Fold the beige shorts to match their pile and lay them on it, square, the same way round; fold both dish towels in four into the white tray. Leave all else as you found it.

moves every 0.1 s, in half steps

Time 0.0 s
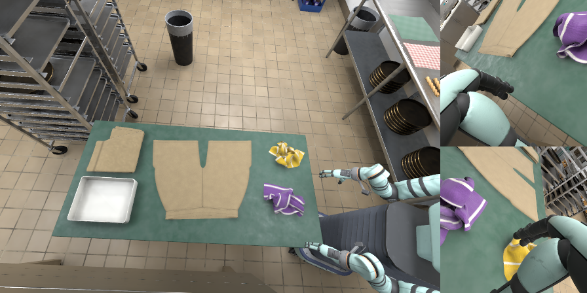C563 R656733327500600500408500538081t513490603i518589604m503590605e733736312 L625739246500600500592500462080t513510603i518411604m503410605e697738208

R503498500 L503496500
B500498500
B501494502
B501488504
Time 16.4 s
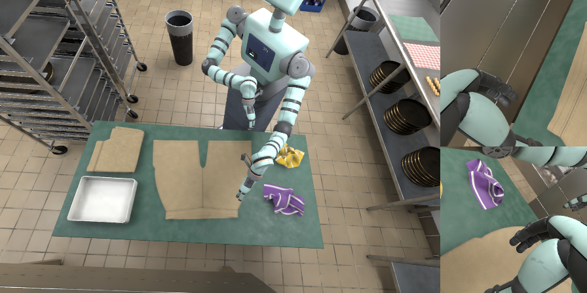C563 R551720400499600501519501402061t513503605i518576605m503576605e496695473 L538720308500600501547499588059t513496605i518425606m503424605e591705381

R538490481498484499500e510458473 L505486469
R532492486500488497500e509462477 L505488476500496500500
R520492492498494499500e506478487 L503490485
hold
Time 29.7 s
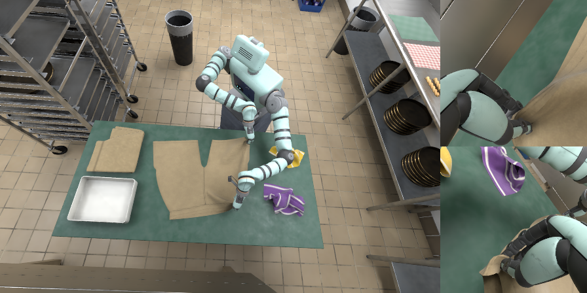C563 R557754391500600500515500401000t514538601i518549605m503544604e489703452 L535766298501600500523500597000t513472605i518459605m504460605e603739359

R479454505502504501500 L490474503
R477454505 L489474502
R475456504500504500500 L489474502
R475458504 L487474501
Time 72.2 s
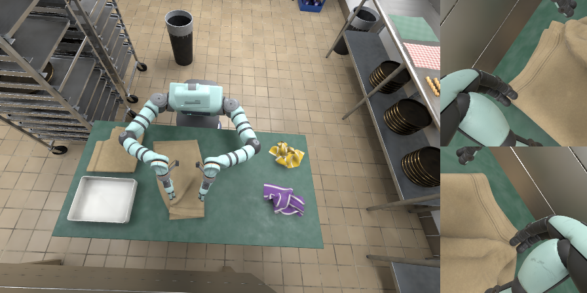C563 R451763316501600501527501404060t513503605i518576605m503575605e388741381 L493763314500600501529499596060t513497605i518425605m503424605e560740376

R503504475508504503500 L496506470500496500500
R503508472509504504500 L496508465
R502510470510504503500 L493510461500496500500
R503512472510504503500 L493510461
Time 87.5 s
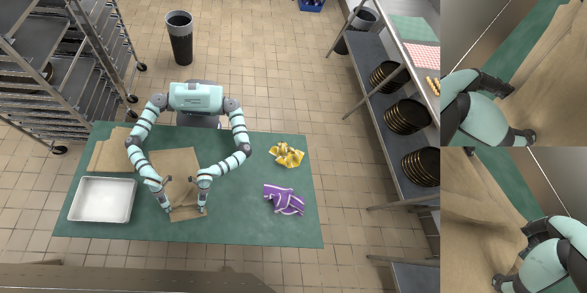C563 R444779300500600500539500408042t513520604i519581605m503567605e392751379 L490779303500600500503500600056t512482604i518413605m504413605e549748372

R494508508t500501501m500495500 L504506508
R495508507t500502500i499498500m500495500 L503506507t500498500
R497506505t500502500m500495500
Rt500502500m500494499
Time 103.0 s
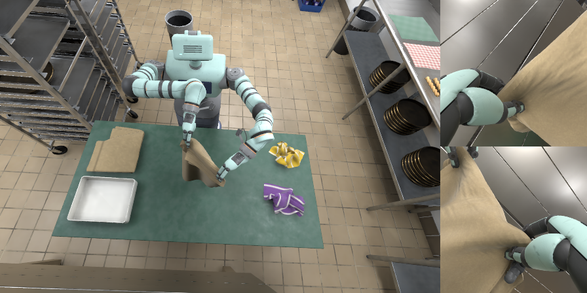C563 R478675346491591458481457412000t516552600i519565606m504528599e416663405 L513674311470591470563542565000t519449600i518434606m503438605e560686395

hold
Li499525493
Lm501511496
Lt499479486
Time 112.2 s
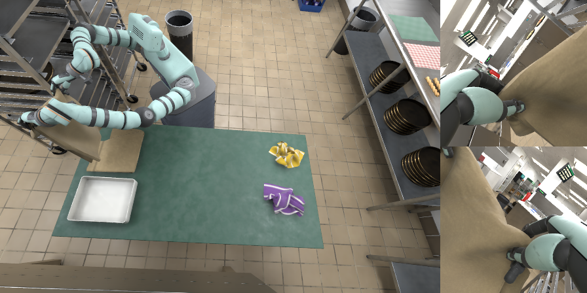C563 R340675398470591472412462472000t514553600i519565606m504528599e345662484 L337666351459591493591541491000t520449601i516435606m503440605e428679377

hold
hold
hold
hold
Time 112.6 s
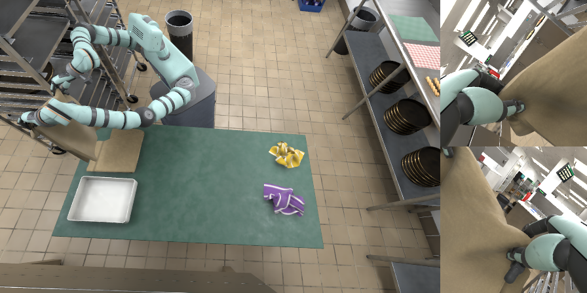C563 R340675398470591472412462472000t514553600i519565606m504528599e345662484 L337666351459591493591541491000t520449601i516435606m503440605e428679377

hold
hold
R497512508 L501508508
R496526509 L501522513
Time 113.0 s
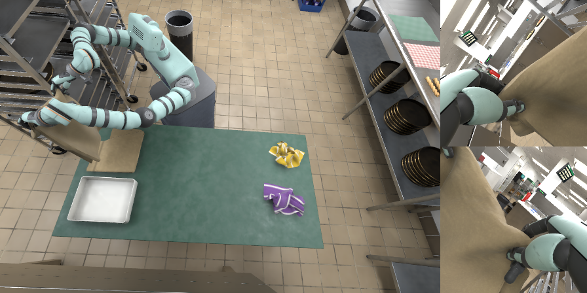C563 R340676398470591472412462472000t514553600i519565606m504528599e344662484 L337667352459591493591540491000t520449601i516435606m503440605e428680376

R496532509 L502528514
R497532508500498500500 L504526512
R499532509 L504526512
R500530507 L504528515
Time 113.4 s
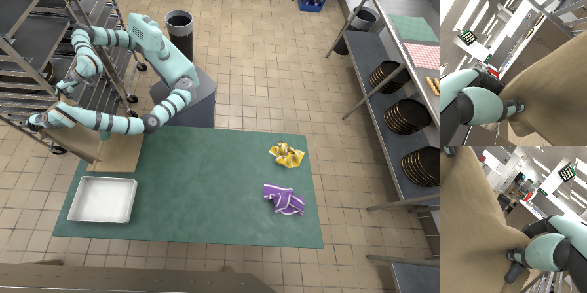C563 R339684399470591472412462471000t514553600i519564606m504528599e341665486 L337674353459591493591541492000t520449601i516435606m503441605e432686372

R501526508 L505530513
R504524508501500498500 L506528512
R508522506504500498500 L510528510502500497500
R514520505504500498500 L515528506503500495500
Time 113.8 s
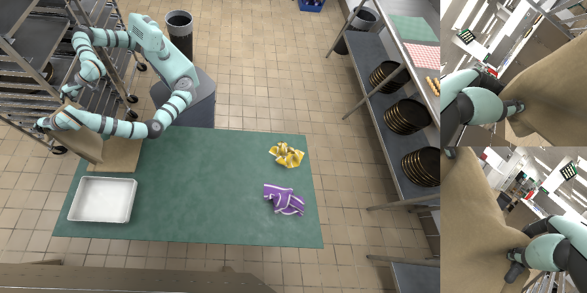C563 R339690399471592472412463471000t514553600i519564606m504528599e340667485 L338680355459591493591540492000t520449601i516435606m503441605e435692369

R520518502504500498500 L523528502503502495500
R529518501506500499500 L529528501503502495500
R534516500506498499500 L533528499
R537516499505498496500 L534528497502502494500
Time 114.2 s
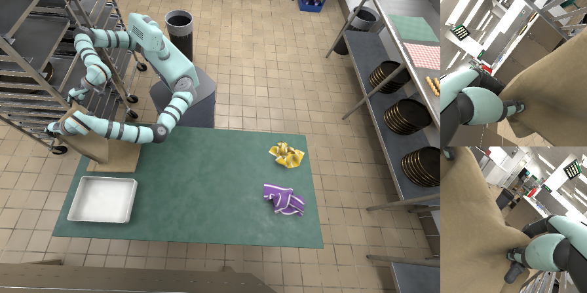C563 R345695399472593476412465469000t514553600i519564606m504528599e342667483 L344689355462593496593537492000t520449601i516435606m503441604e441696366

R537518499505500496500 L535526496503502492500
R533518502504500498500 L534526497503500495500
R533520502505498496500 L533528499502500494500
R532520500503498495500 L533528499502500494500
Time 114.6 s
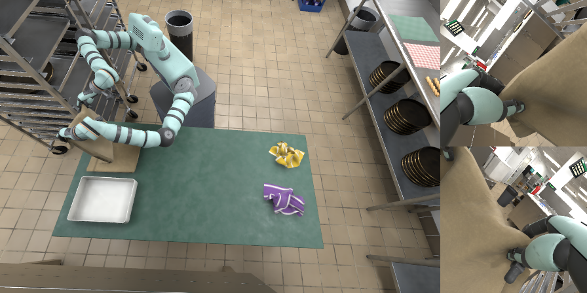C563 R353701399474594480411469467000t514553600i519564606m504528599e346667479 L352696353467594498594533492000t520449601i516435606m503441604e449700364

R533522499503496495500 L533526499502500494500
R534522500503496495500 L534526497502500494500
R536522498503498495500 L534524497503500492500
R536522498503498495500 L536524498503500492500
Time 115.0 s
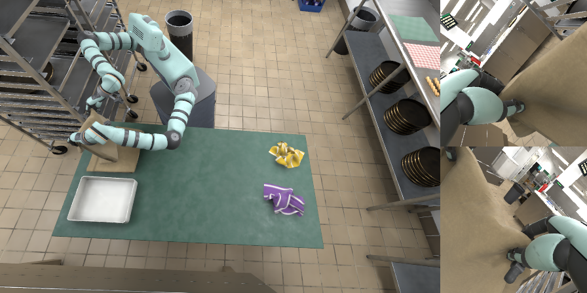C563 R361707398478596482411473464000t514553600i519564606m504528599e349668476 L359702352471596499596529493000t520449601i516435606m503441604e456703362

R536520498503498495500 L536526498500500493500
R534522500502496494500 L536526498500500493500
R534522500502496494500 L534524497502500494500
R534522500503498495500e511518481 L534524497502500494500
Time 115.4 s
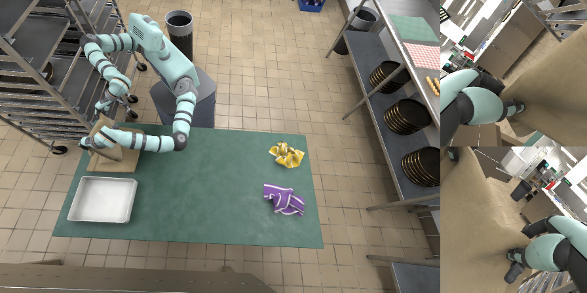C563 R367712397482597483411477462000t514553600i519564606m504528599e352669473 L366708351476597500597524493000t520449601i516435605m503441604e463705361

R536522498502498497500e515522476 L534526497502500494500
R536522498502498497500e514518480 L534524497502500494500
R533524499503496495500e514518480 L533524499500500493500
R532522500502496494500 L533524499500498493500
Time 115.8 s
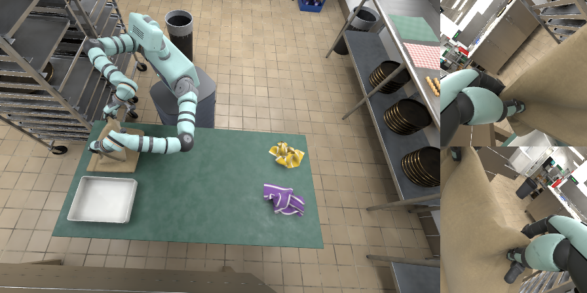C563 R375717396485598486411480460000t514553600i519564606m504528599e355672469 L374715350480598501598520494000t520449601i516435605m503441604e470706361

R532522500502498494500 L532524500500498493500
R532522500502498494500 L532522500499498494500
R532520500502496494500 L530522499499500494500
R532520500 L530520499499500494500
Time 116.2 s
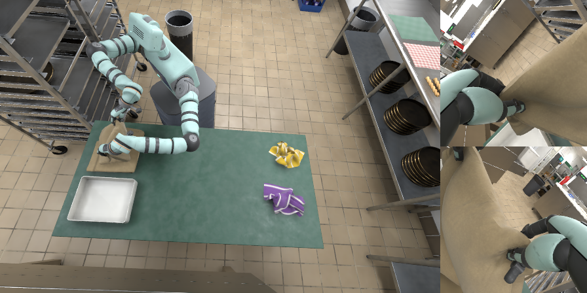C563 R383724395490599487411485457000t514553600i519564606m504528599e358675466 L381722349485599501599515495000t520449601i516435605m503441604e477707362

R527520500501498496500 L530520499499498494500
R527520500502498494500 L528520498499498494500
R529518501502498494500 L527520500499498494500
R529518501502498497500 L527518500501498496500
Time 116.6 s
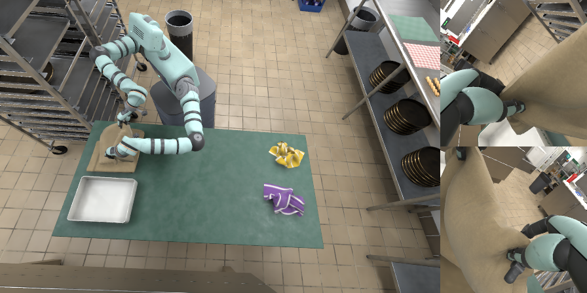C563 R389729394494599489411489455000t514553600i519564606m504528599e361677463 L388727348489599500599511496000t520449601i516435605m503441604e483707363

R524518500502498497500 L524516500501500496500
R524516500501496496500 L524516500499500494500
R523516502501498496500 L523516502499498494500
R520514502502498497500e506530487 L520514502
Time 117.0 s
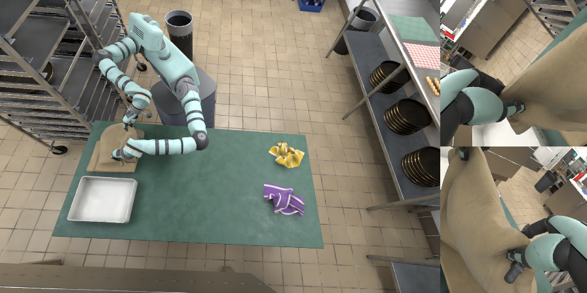C563 R395734394496599490412492454000t514553600i519564606m504528599e364680461 L393732348492600500600508496000t520449601i516435605m503441604e488706364

R513506502 L512506501
hold
R500496503498500499500 L500496503
hold
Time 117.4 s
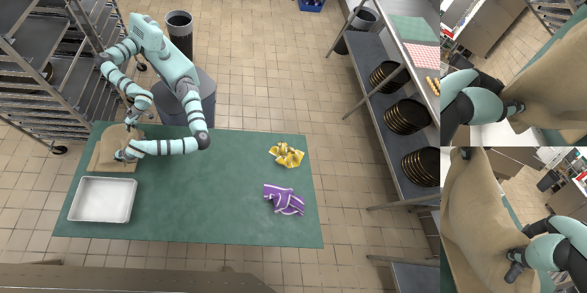C563 R397735393497600490412493453000t514553600i519564606m504528599e364683460 L395733347493600500600507497000t520449601i516435605m503441604e489706365

hold
hold
hold
R507504505500498500500 L508502503
R514510505498496499500 L513508502500498497500
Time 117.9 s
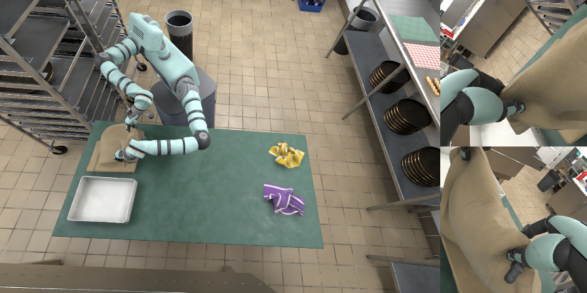C563 R397736393498600490412493452000t514553600i519564606m504528599e364683459 L395734347493600500600507497000t520449601i516435605m503441604e490706365

R519512504498496496500 L519512501
R520514502496494495500 L520516502
R524518505496494495500 L523518502500498497500
R525520506496492495500 L526520501500496497500e523490509
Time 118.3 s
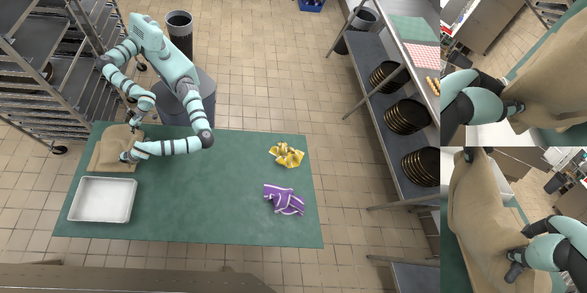C563 R402740393501599488414495449000t514553600i519564606m504528599e365686458 L400738347495600500600505498000t520449601i516435605m503441604e494705366

R527522504496492495500 L529522501e525488510
R529522504496492495500 L529522501500498497500
R530524502496492495500e504542491 L529524501501496496500
R530524502496492495500e503544492 L532524500
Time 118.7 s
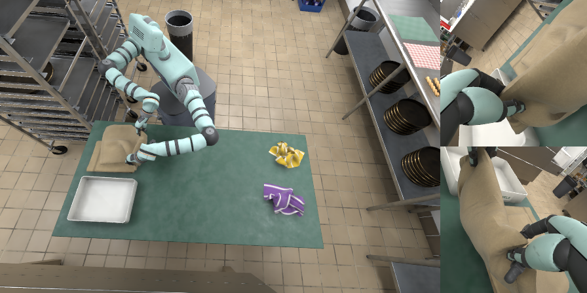C563 R408746393506599486417497444000t514553600i519565606m504528599e365693457 L406744347496600500600504500000t520449601i516435605m503441604e500702369

R531526505495492494500e505540493 L533526502500496497500
R531526505495490494500e503544495 L532526500
R529524504496490495500e506542495 L532524500500498497500
R529524504496492495500e508536496 L530524499500496497500
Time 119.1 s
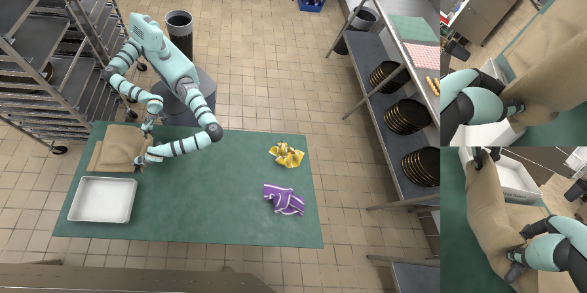C563 R415752393511598484421498438000t514553600i519565606m504528599e366701456 L413751347498600500600502502000t520449601i516435605m503441604e505698372

R528522503496492495500e507540497 L529522501
R527520504496492495500e507538497 L526520501500498497500
R524518505496494495500e506532499 L523518502500498497500
R521516505496494495500e506534499 L522516501501496498500
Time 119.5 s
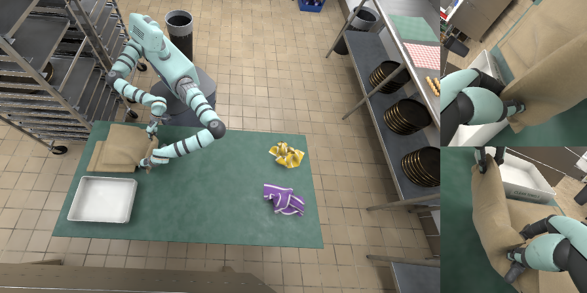C563 R421757393515597482425499434000t514553600i518565606m504528599e368708455 L419756346500600500600500504000t520449601i516435605m503441604e507694374

R519514504498494496500e507530500 L522514501
R517512504498496496500 L516510502498498499500
R509504504 L510502503
R504498505500498500500
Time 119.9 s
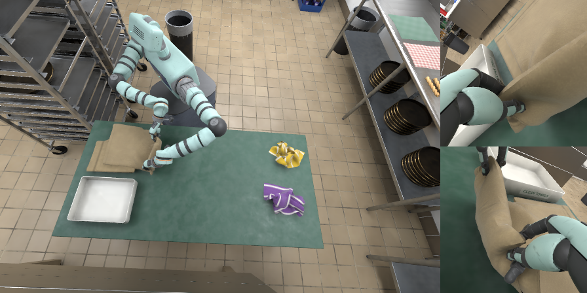C563 R424760393518596481427500432000t514553600i518565606m504528599e369713455 L422759346500600500600500506000t520450601i516435605m503441604e508691375

hold
hold
hold
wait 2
R490488503500502500500e500480497 L492486501500500500500
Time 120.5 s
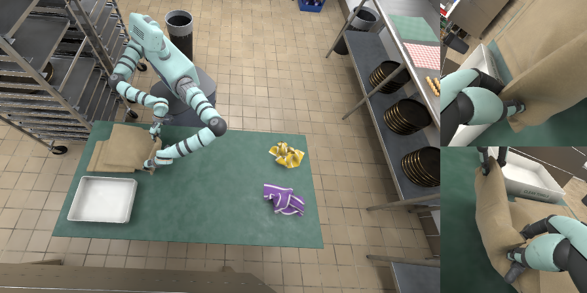C563 R424760393518597481427500432000t514553600i518565606m504528599e369713455 L422759346500600500600500506000t520450601i516435605m503441604e508691375

R482478502502504501500e494458498 L482478502
R477472501503506502500e496450499 L477472501500502500500
R477472501503506502500e497460500 L474472501
R476472500502506504500e496464502 L474472501
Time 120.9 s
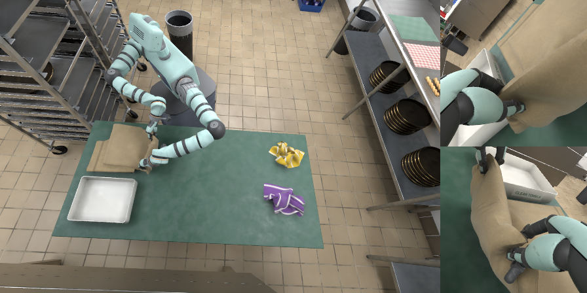C563 R420756393516597482424500435000t514553600i518565606m504528599e367703455 L417755346501600500600499504000t520450601i516435605m503441604e506696373

R474472501502508504500e496468502 L473470500500502500500
R472470502503508502500 L472468502
R470470501503508502500 L470468501499502502500
R470470501505508503500 L469470502
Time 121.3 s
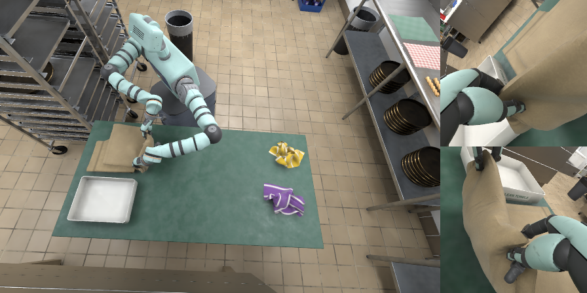C563 R413750392513598484421500439000t514553600i519565606m504528599e366697456 L411749345500600500600500502000t520450601i516435605m503441604e502701370

R470468501504508505500 L469468502499502502500
R469466502504508505500 L467464501
R467464501504508505500 L467460501500504503500
R464466502505508506500 L464460502500504503500
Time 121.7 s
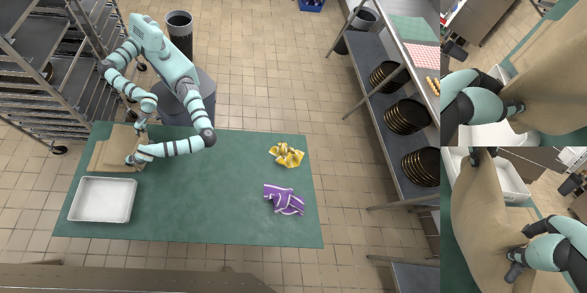C563 R406744392508599486417499444000t514553600i519564606m504528599e364691458 L404742345499600500600501500000t520449601i516435605m503441604e496705367

R466468503505510506500 L464462502499504504500
R464472502504510508500 L464468502
R466478503504510508500 L464476502499502502500
R465490504505508506500 L463490503499504502500
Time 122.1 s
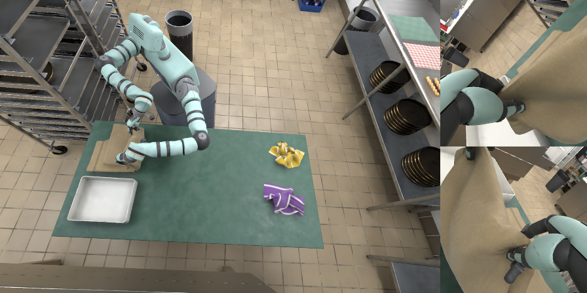C563 R398738392502599489413497450000t514553600i519564606m504528599e363687459 L396736345498600500600502498000t520449601i516435605m503441604e488707364

R465504504505506503500 L465504504
R467518506503504502500 L466516503499502502500
R469526505502504501500 L466526503
R469530505502504501500 L466532503
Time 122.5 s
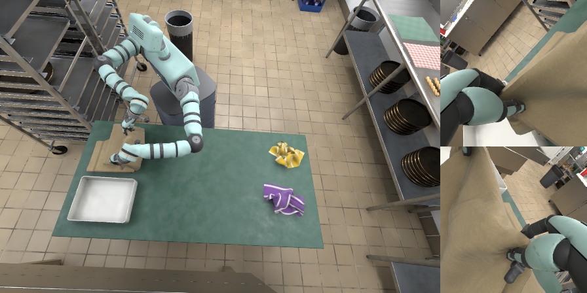C563 R390742392500600492412496454000t514553600i519564606m504528599e360689460 L388740345497600500600503495000t520449601i516435605m503441604e480712363

R469534505503504502500 L468536504500502500500
R471538506503506502500 L468538507
R471536506502506501500 L468536504499502502500
R469532505503504500500e486532502 L468532504
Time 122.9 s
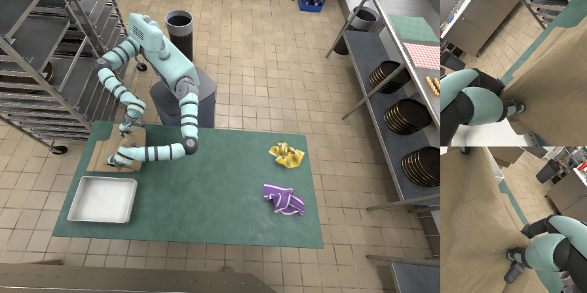C563 R383751392499600494410496457000t514553600i519564606m504528599e357693461 L380749345497600501600503494000t520449601i516435605m503441604e473718362

R469528505503504500500e485534504 L467528506
R471524506503504500500 L468526504498500499500
R471524506503504500500 L469524505
R471524506503506500500 L469524505498502499500
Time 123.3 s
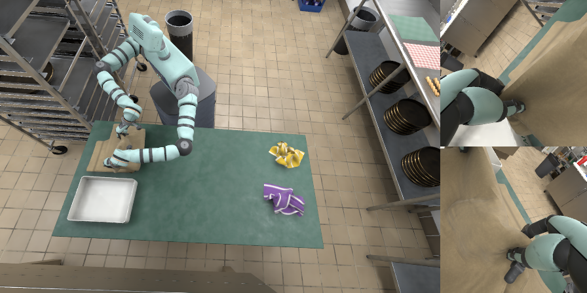C563 R377757393499600497409498459000t514553600i519564606m504528599e353699462 L373756346498600500600502493000t520449601i516435605m503441604e466722363

R472522505 L470522504
R474520506500504500500 L473520503500500497500
R474518506501504498500 L473520503
R474518506503504500500 L474520506
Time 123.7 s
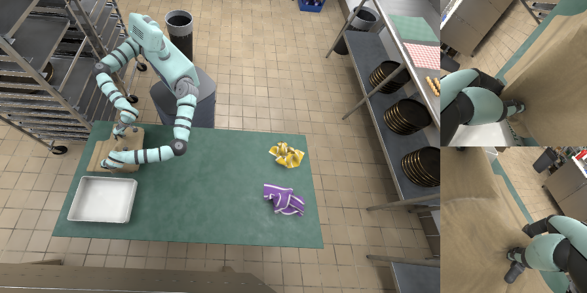C563 R370762393499600498407499462000t514553600i519564606m504528599e351703463 L367762346500600500600500492000t520449601i516435605m503441604e459725364

R477518505503504500500 L475518504
R478516504501504498500 L476516503500500500500
R479514505501504498500 L478514504498500499500
R487508505 L488508504
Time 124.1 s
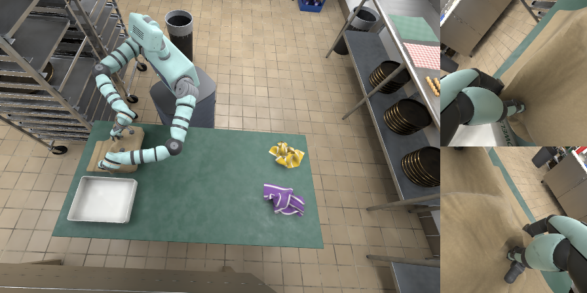C563 R366766393500600499406500465000t514553599i519564605m504528599e349705464 L362766347500600501600500492000t520449601i516435605m503441604e453728365

L496500502
hold
R502500504
hold
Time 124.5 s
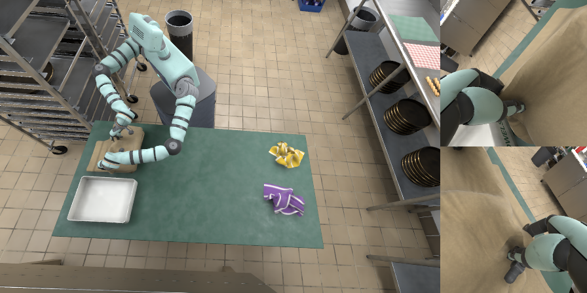C563 R365767393500600500406500465000t514553599i519564605m504528599e349706465 L360767347500600500600500492000t520449601i516435605m503441604e452728366

hold
hold
Re501516498 L502496501
Re498554503
Re500592510
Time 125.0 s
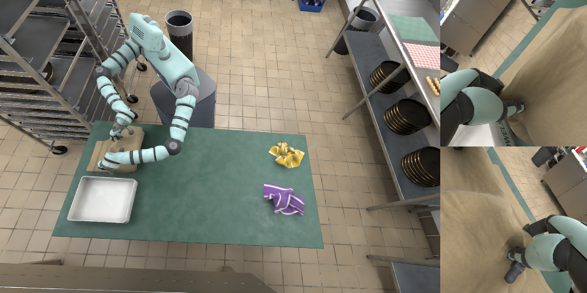C563 R365767393500600500406500465000t514553599i519564605m504528599e348710465 L361767347500600500600500492000t520449601i516435605m503441604e453728365

R500500503e511608513
Re526610511
Re541606512
Re555596509
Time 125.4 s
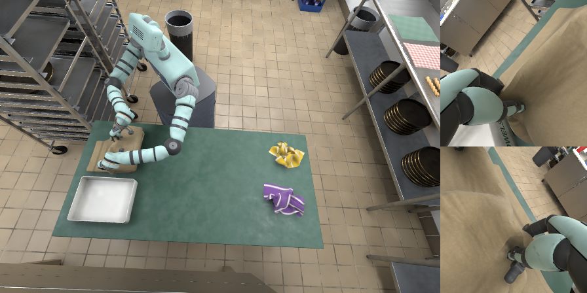C563 R365767393501600500406501465000t514553599i519564605m504528599e353733468 L360767347500600500600500492000t520449601i516435605m503441604e453728365

Re565586509
R501500506e567568506
R507494505498502506500e546538501 L509490501502500504500
R515488506497502510500e520510497 L517484500501500508500
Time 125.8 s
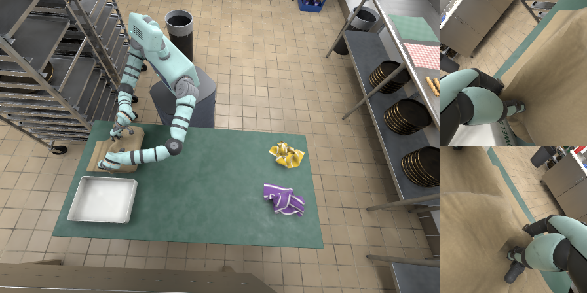C563 R366766393498600499406498466000t514553599i519564605m504528599e365747469 L362766347498600501600502491000t520449601i516435605m503441604e454728365

R521482505496500512500e509496494 L522480501501500513500
R523478502495500514500e509492491 L524476500500500514500
R525478503494500515500e505488489 L526474501501498516500
R527478504496500517500e503486490 L526474501501498516500
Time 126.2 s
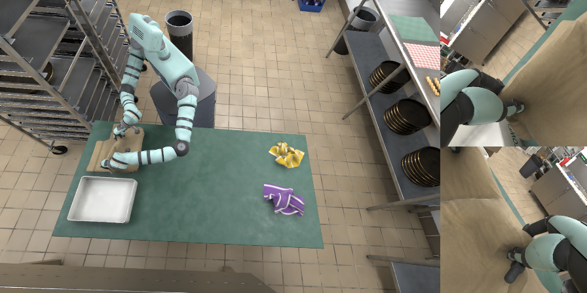C563 R370762393488599495407487466000t514553599i519564605m504528599e367747468 L366761346487599501599513492000t520449601i516435605m503441604e462729364

R525478503496500517500e504484488 L524474500502500518500
R522480503494500518500e503484490 L523478502502500518500
R519482504493500520500e501484491 L520480502502500521500
R515482503493500520500e499484492 L517482500502500521500
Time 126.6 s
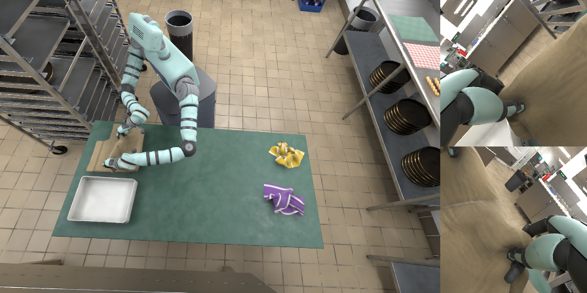C563 R374759393475596492410474466000t514554599i519564605m504528599e368744466 L370758346475597502596525492000t520449601i516435605m503441604e471730365

R512486504492500519500e496484492 L513486502502500521500
R508490503490502520500e493484493 L508490503503500524500
R505492503491502523500 L506490502501500526500
R505494503494500523500 L506492502503500524500
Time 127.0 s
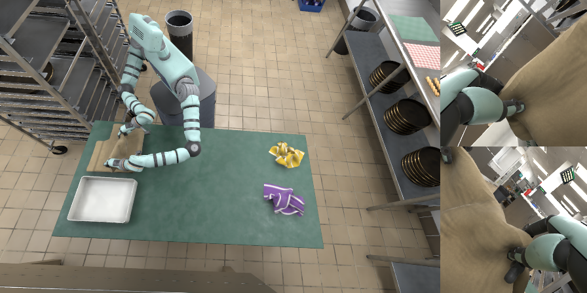C563 R375757393460590486415457469000t514554599i519564605m504528599e368742465 L371756346458591504590542492000t520449601i516435605m503441604e477736367

R505494503492500521500 L505494503503500524500
R504494505492500521500 L505494503503500524500
R501496506493500517500 L503496502500500520500
R498500503495500511500 L499500502501498513500
